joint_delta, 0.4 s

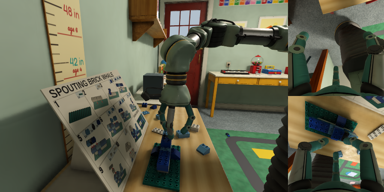R joints 97 17 -111 75 -103 87 -35, 577 -85 101, 0 2 -100, -41 -91 -2, 46, tips 0 -31 147, 27 15 146, -27 15 147. L joints 106 31 -71 124 -110 131 -34, 345 113 325, 0 0 -100, 10 -100 0, 142, tips 0 82 147, 71 -41 147, -71 -41 147. Torso joints 316. Base. Camera 676 350 334, -1 -96 -27, -100 1 0

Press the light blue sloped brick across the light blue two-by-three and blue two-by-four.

R491590510751404492992499t500500500i500500500m500500500 L500500499499499500499500 B500500500
